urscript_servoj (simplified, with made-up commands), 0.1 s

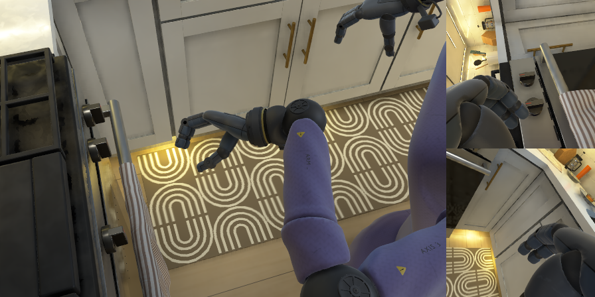R joints 145 19 -82 123 91 -98 104, 462 -27 925, 0 0 -100, 100 0 0, 83, tips 17 -11 104, 26 92 107, 7 92 107. L joints -48 121 76 127 29 -87 32, 647 338 875, 41 73 -55, -91 38 -17, 40, tips 16 -13 105, 26 -68 106, 7 -68 106. Torso joints 81. Camera 397 704 1500, 27 -52 -81, -88 -47 0
right: servoj([2.5331, 0.3271, -1.4306, 2.1491, 1.5810, -1.7066, 1.8175])
right: rq_move(0)
right: set_thumb([0.017, -0.011, 0.104])
right: set_index([0.026, 0.092, 0.107])
right: set_middle([0.007, 0.092, 0.107])
left: servoj([-0.8367, 2.1111, 1.3236, 2.2087, 0.5129, -1.5158, 0.5662])
left: rq_move(133)
left: set_thumb([0.016, -0.013, 0.105])
left: set_index([0.026, -0.068, 0.106])
left: set_middle([0.007, -0.068, 0.106])
set_torso([0.081])

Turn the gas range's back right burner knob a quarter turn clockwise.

right: servoj([2.5289, 0.3277, -1.4340, 2.1514, 1.5777, -1.7040, 1.8189])
left: servoj([-0.8474, 2.1985, 1.1878, 2.1283, 0.3221, -1.4704, 0.5730])
left: rq_move(131)
left: set_thumb([0.016, -0.012, 0.105])
set_torso([0.082])
